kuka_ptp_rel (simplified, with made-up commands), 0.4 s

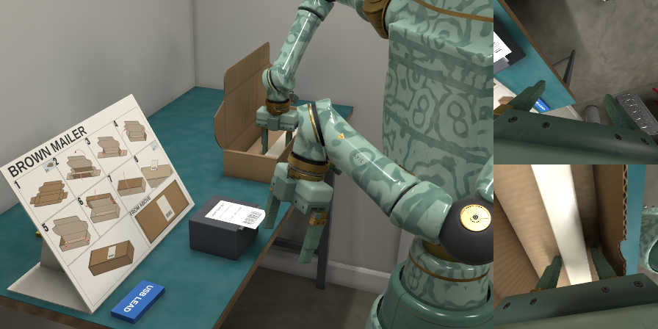R joints 54 99 -103 114 80 -44 -13, 206 -507 21, 1 1 -100, -74 67 0, 56. L joints 57 22 -65 109 90 -132 125, 453 81 142, 25 3 -97, -12 99 0, 110. Torso joints 352. Base. Camera 829 838 688, -33 -84 -43, -93 37 1

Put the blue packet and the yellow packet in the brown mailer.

R: PTP_REL {A1 0.42, A2 3.67, A3 2.70, A4 3.39, A5 3.08, A6 -3.39, A7 -1.02}
L: PTP_REL {A1 -0.02, A2 0.11, A3 0.00, A4 0.19, A5 0.04, A6 -0.02, A7 0.09}
